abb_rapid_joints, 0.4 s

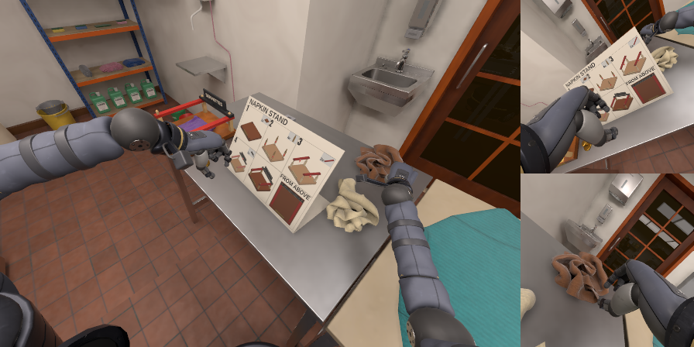R joints 33 10 -10 66 -31 -37 47, 762 -312 61, 53 -21 -82, 76 -30 57, 11, tips 15 28 125, 15 65 125, 6 44 74, -10 40 66, -21 39 59. L joints 74 74 -70 128 69 -54 29, 489 220 238, 15 -9 -98, -85 50 -17, 20, tips 15 -22 124, 15 -72 126, 6 -43 74, -10 -40 66, -21 -39 59. Torso joints 721. Base. Head 14 45. Camera 129 20 615, 69 17 -71, 24 -97 0
T_ROB_R: MoveAbsJ [32.9,9.7,-9.8,66.4,-31.3,-36.8,47.3], vmax, fine, tool0;
T_ROB_R: g_MoveTo 10.8;
T_ROB_R: Set_thumb [14.8,28.5,124.5];
T_ROB_R: Set_index [15.1,64.7,125.5];
T_ROB_R: Set_middle [6.3,43.8,74.2];
T_ROB_R: Set_ring [-10.0,40.4,65.9];
T_ROB_R: Set_little [-21.5,39.4,59.2];
T_ROB_L: MoveAbsJ [73.8,73.8,-69.6,127.9,68.6,-53.6,28.9], vmax, fine, tool0;
T_ROB_L: g_MoveTo 20.4;
T_ROB_L: Set_thumb [14.7,-22.1,124.2];
T_ROB_L: Set_index [15.3,-71.5,125.5];
T_ROB_L: Set_middle [6.5,-43.5,74.1];
T_ROB_L: Set_ring [-9.9,-40.0,65.9];
T_ROB_L: Set_little [-21.3,-38.7,59.2];
Set_torso [720.7];
Set_base [0.0,0.0,0.0];
Set_head [14.0,44.9];

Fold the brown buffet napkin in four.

T_ROB_R: MoveAbsJ [34.8,11.0,-12.9,60.3,-34.1,-33.9,53.9], vmax, fine, tool0;
T_ROB_R: Set_thumb [14.9,28.3,124.6];
T_ROB_R: Set_index [14.8,65.3,125.6];
T_ROB_R: Set_middle [6.2,43.7,74.2];
T_ROB_R: Set_ring [-10.0,40.7,66.5];
T_ROB_R: Set_little [-21.2,39.4,59.3];
T_ROB_L: MoveAbsJ [73.6,73.8,-69.7,127.9,68.4,-53.4,29.0], vmax, fine, tool0;
T_ROB_L: g_MoveTo 20.2;
T_ROB_L: Set_thumb [14.9,-21.6,124.2];
T_ROB_L: Set_index [15.2,-71.6,125.5];
T_ROB_L: Set_middle [6.5,-43.5,74.0];
T_ROB_L: Set_ring [-9.9,-40.1,66.2];
T_ROB_L: Set_little [-21.1,-38.8,59.2];
Set_torso [722.3];
Set_base [0.1,0.0,0.0];
